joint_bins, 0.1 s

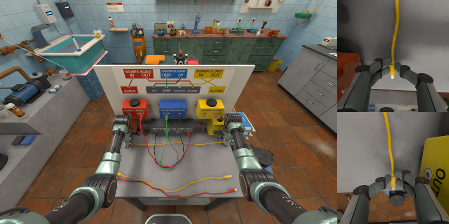R joints 27 13 64 7 -91 -6, 561 -362 31, 1 -7 -100, 100 1 1, 5, tips 0 -11 144, 12 9 146, -12 12 147. L joints 24 1 71 -3 -95 0, 548 259 31, 0 7 -100, -100 -1 0, 5, tips 0 11 143, 12 -10 146, -12 -12 146. Torso joints 859. Base. Head 0 46. Camera 137 -1 762, 69 0 -72, 0 -100 0

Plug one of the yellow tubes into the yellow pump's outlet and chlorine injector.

127 129 132 129 124 128 0 128 128 128 128 128 128 128 128 128 128 128 131 128 124 128 0 128 128 128 128 128 128 128 128 128 128 128 128 128 128 128
